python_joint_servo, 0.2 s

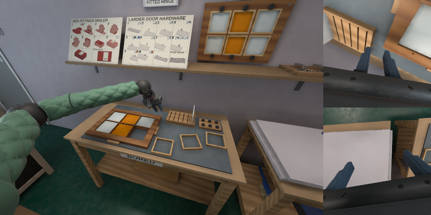R joints -58 85 81 126 101 -109 33, 485 -560 286, 0 0 -100, 0 100 0, 110. L joints 81 44 -80 107 80 -68 56, 812 97 123, 28 -36 -89, 16 93 -33, 28. Torso joints 445. Base. Head 6 32. Camera 148 7 566, 84 9 -54, 10 -99 0
right.servo_j([-1.020, 1.488, 1.412, 2.197, 1.767, -1.908, 0.580])
right.gripper.move(0.110)
left.servo_j([1.409, 0.774, -1.403, 1.863, 1.389, -1.180, 0.978])
left.gripper.move(0.028)
torso.move(0.445)
base.move(0.000, 0.000, 0.000)
head.move(0.103, 0.559)

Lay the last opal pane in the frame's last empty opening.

right.servo_j([-1.019, 1.488, 1.414, 2.198, 1.769, -1.909, 0.581])
left.servo_j([1.469, 0.667, -1.448, 1.838, 1.326, -1.256, 1.058])
torso.move(0.444)
